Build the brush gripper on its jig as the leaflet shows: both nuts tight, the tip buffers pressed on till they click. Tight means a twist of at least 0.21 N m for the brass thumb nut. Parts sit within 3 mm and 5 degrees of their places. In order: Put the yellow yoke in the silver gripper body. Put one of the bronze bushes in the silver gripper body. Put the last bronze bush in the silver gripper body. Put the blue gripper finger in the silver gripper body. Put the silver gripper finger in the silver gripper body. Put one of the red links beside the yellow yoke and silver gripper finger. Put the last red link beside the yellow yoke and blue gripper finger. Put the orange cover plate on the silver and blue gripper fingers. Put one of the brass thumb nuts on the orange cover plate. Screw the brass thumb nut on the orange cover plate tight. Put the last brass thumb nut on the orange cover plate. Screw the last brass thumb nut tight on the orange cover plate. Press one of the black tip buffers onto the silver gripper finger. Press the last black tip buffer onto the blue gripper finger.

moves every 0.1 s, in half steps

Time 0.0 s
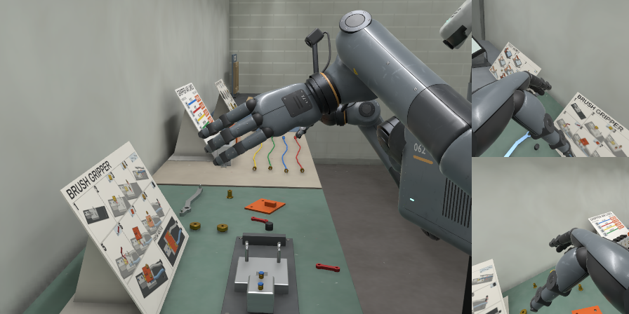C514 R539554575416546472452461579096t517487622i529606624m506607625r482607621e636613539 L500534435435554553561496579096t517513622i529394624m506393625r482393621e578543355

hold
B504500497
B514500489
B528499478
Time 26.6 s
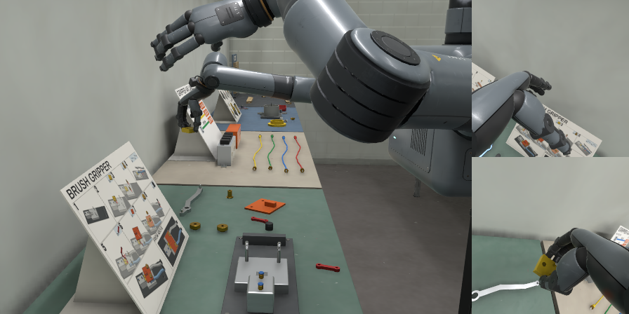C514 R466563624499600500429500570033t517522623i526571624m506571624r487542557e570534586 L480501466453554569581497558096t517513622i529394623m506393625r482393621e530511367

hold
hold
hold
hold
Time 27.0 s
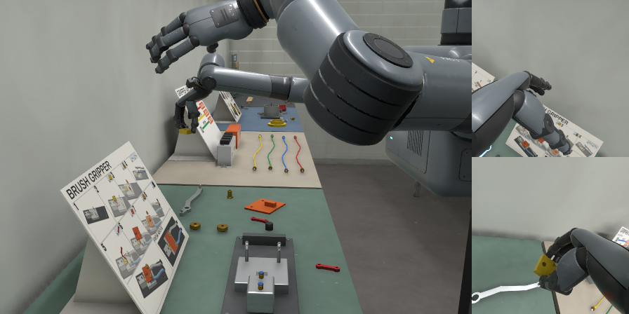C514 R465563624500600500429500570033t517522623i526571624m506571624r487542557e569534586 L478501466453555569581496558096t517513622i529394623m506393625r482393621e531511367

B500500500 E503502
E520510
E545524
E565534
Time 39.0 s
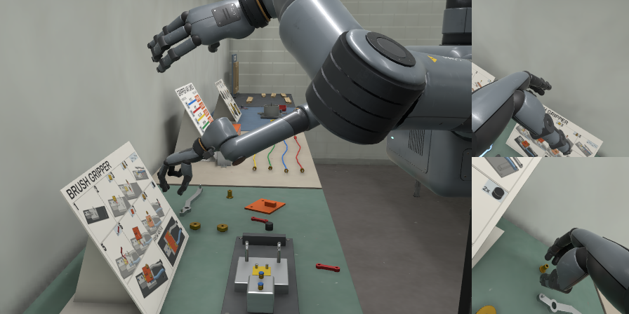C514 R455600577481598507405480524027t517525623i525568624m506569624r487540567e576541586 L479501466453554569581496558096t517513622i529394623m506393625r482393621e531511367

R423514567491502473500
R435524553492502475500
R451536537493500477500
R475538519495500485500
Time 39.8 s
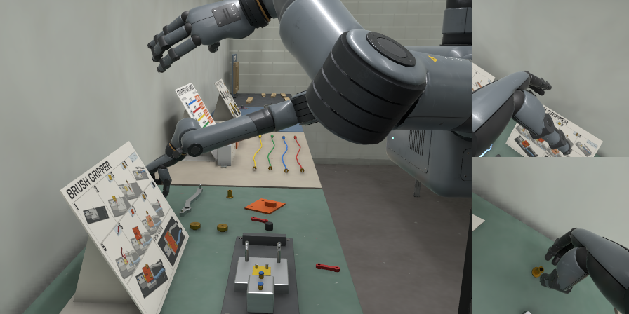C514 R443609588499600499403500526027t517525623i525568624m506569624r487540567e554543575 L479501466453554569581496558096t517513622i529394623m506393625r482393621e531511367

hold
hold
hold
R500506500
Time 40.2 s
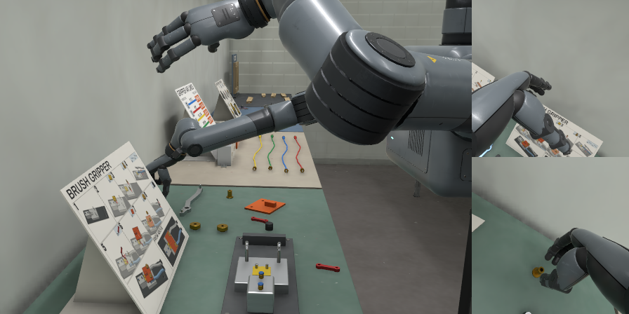C514 R442609588499600500403500526027t517525623i525568624m506569624r487540567e554543575 L479501466453554569581496558096t517513622i529394623m506393625r482393621e531511367

R498512501
R496518501
R494522502
R497524499
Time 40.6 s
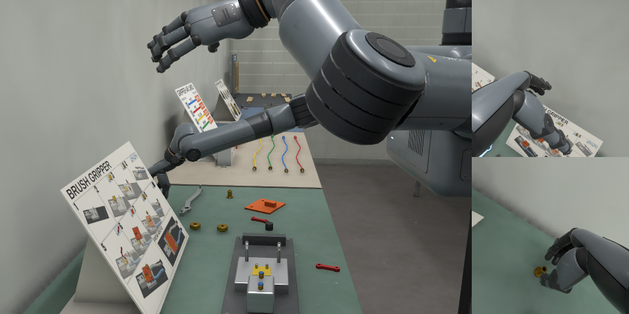C514 R441614588500600499403500526027t517525623i525568624m506569624r487540567e553545573 L479501466453554569581496558096t517513622i529394623m506393625r482393621e531511367

R499524498
R501520502
R500516500
R500512500
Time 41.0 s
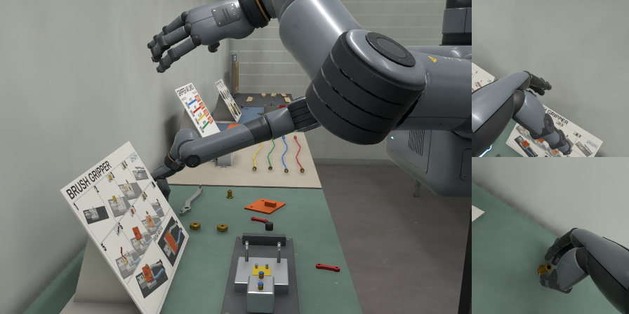C514 R441618588500600499403500526027t517525623i525568624m506569624r487540567e552547572 L479501466453554569581496558096t517513622i529394623m506393625r482393621e531511367

R502508499
R502504499
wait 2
Rt500502500i500498500m500497500
Rt500504500i500496500m500495500
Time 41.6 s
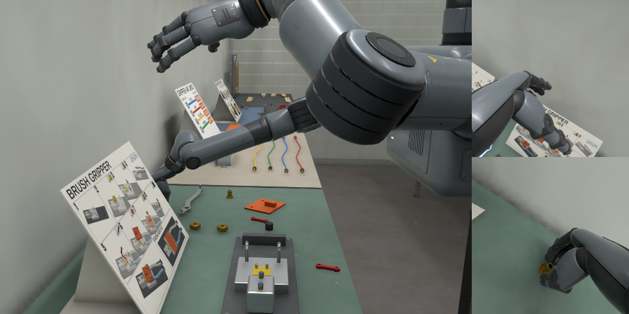C514 R442619588499600500403500526026t517525623i525568624m506568624r487540567e552547571 L479501466453554569581496558096t517513622i529394623m506393625r482393621e531511367

Ri500496500
Rt500504500i500496500m500495500
Rt500503500i500496500m500495500
Rt500503500i500495500m500495500
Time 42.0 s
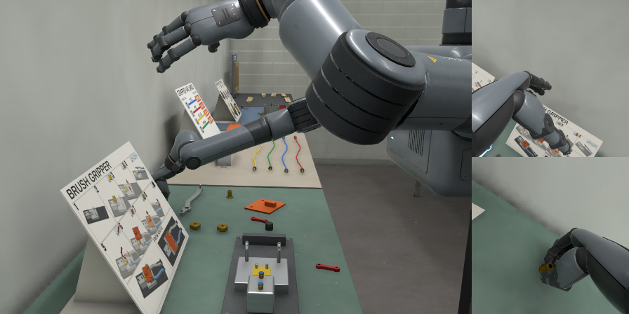C514 R442619588499600500403500526016t517530623i525563625m506562625r487540567e552547571 L479501466453554569581496558096t517513622i529394623m506393625r482393621e531511367

Rt500503500i500495500m500495500
Rt500503500i500495500m500495500
Rt500504500i500495500m500495500
Rt499500500i500499500m500499500
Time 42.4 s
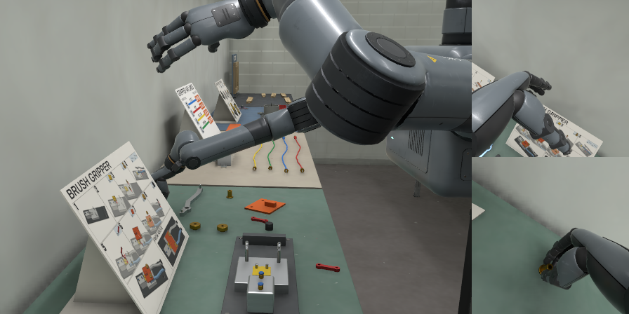C514 R442619588499600500403500526009t517532624i525558625m506557625r487540567e551547571 L479501466453554569581496558096t517513622i529394623m506393625r482393621e531511367

R500500500t500505499i500498499m500498499r500500499
Rt501510497i500496498m500496498r500500497
Rt502513496i500494498m500495497
Rr500500497
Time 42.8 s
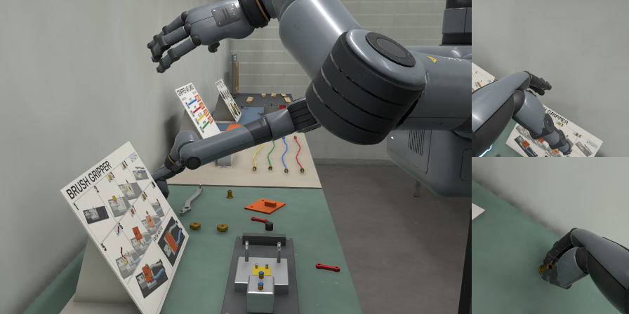C514 R442619588499600500403500526007t517533623i524557625m506556625r487540565e551547571 L479501466453554569581496558096t517513622i529394623m506393625r482393621e531511367

Rt501513496i499493498m500494497r500500497
Rr500500497
Rr500500497
Rr500500497
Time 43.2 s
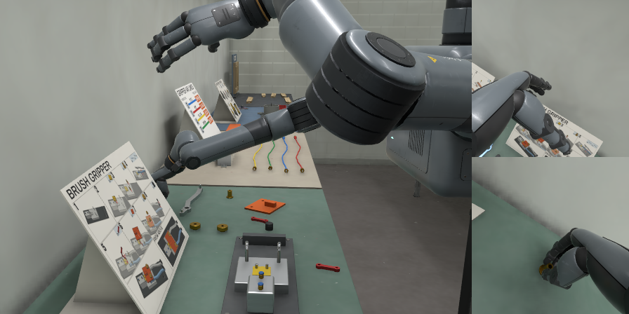C514 R442619588499600500403500526006t517534623i524557625m506556624r487540561e551547571 L479501466453554569581496558096t517513622i529394623m506393625r482393621e531511367

hold
R500498500r500501497
R500484500
R500468500503498501500
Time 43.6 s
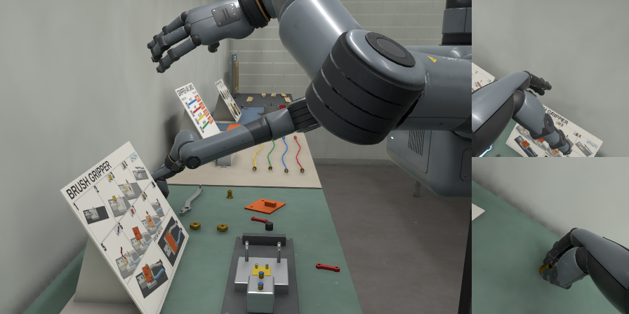C514 R441618588499600499403500526006t517534623i524557625m506556624r487541557e552547572 L479501466453554569581496558096t517513622i529394623m506393625r482393621e531511367

R504448499506494511500r500501499
R510434492509490520500
R522422478511486526500e565470552
R534422462513482527500
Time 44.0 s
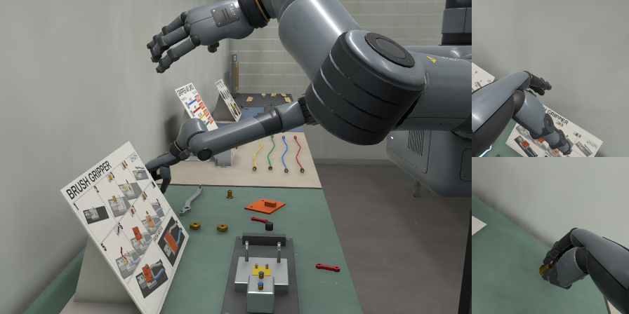C514 R443604586487599506403486519006t517534623i524557625m506556624r486542557e561542580 L478501466453554570581496558096t517513622i529394623m506393625r482393621e531511367

R547440443513478527500
R556460427512476523500
R561480417511472520500
R563492414509468516500
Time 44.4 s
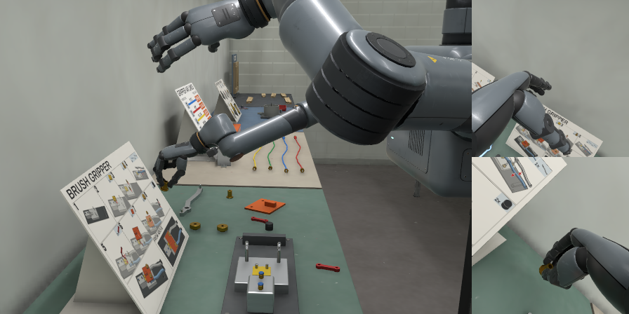C514 R454594571468594512405468499006t517534623i524557625m506556624r486542556e578540587 L479501466453554570581496558096t517513622i529394623m506393625r482393621e531511367

R561500417509464508500
R558500420509464503500
R555500423508464499500
R555500423509462495500
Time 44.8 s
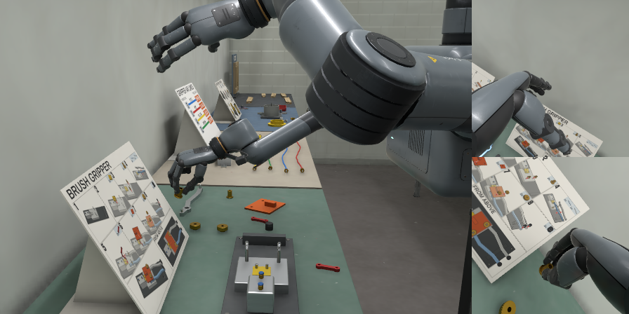C514 R466594553462592510410466472006t517534623i524557625m506556624r486542556e586537589 L479501466453554569581496558096t517513622i529394623m506393625r482393621e531511367

R554500426508462493500
R552500428506462494500
R552500426506462494500
R553498424506464492500t502512497i499492497r500501500
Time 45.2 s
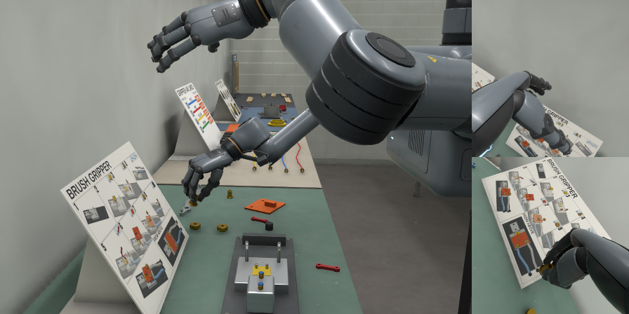C514 R478594537464593505421472446006t517534623i524557625m506556624r486542556e586528591 L479501466453554569581496558096t517513622i529394623m506393625r482393621e531511367

R556498421505464488500
R558498418503464484500
R559498416502466480500
R560498413501470479500
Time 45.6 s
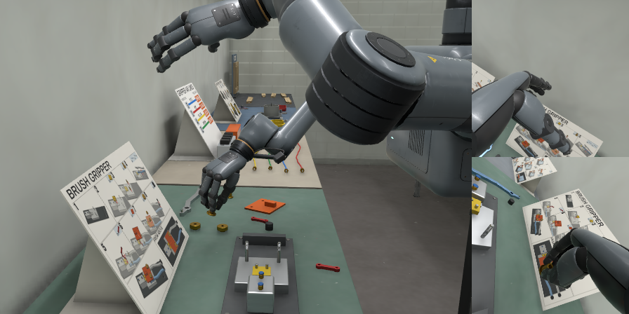C514 R490594519473596500434482427006t517534624i524557625m506556624r486543556e581520591 L479501466453554569581496558096t517513622i529394623m506393625r482393621e531511367

R559500411502472474500
R560500413503476472500
R554502421504480473500
R544508435503484476500
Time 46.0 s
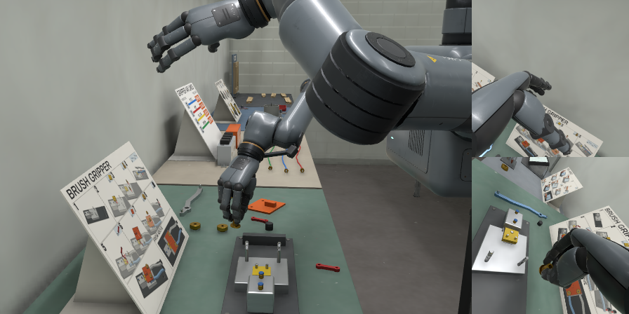C514 R503595501492600499446494416006t517534624i524557625m506556624r486543556e572520588 L479501466453554569581496558096t517513622i529394623m506393625r482393621e531511367

R528516457503490482500e465516488
R513518477501496491500e476510491
R506512492e490508495
R501504497
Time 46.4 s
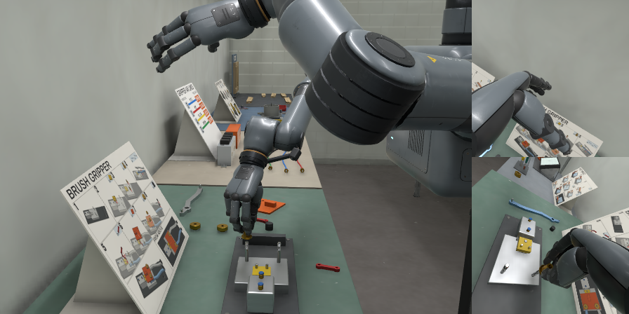C514 R507598495500600500449500414006t517534624i524557625m506556624r486543556e566523586 L478501466453554569581496558096t517513622i529394623m506393625r482393621e531511367

R500500500500500500500
hold
hold
R500502500
R499504498497500499500
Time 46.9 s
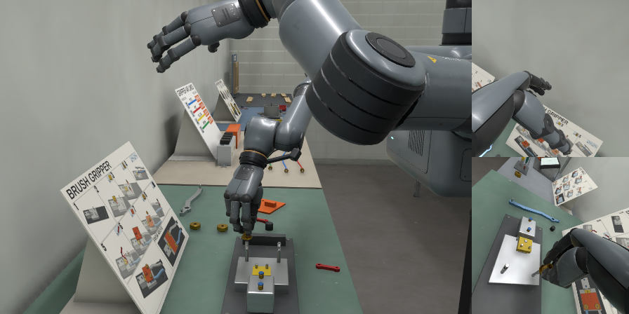C514 R507599495500600500449500414006t517534624i524557625m506556624r486543556e566523586 L479501466453554569581496558096t517513622i529394623m506393625r482393621e531511367

R499506498
R499504498497500499500
hold
Rm500495498
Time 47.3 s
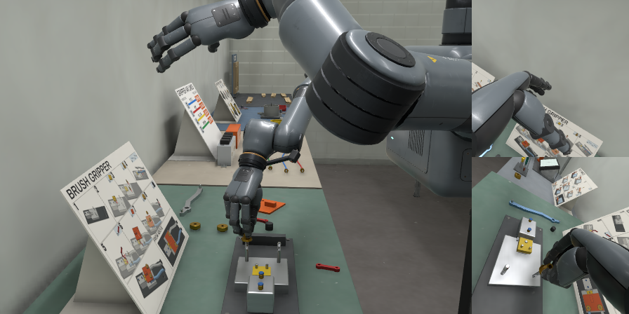C514 R507599494501600498449499414006t517534624i524557625m506556624r486543556e566523586 L479501466453554569581496558096t517513622i529394623m506393625r482393621e531511367

hold
R500500500
hold
hold
R502502499
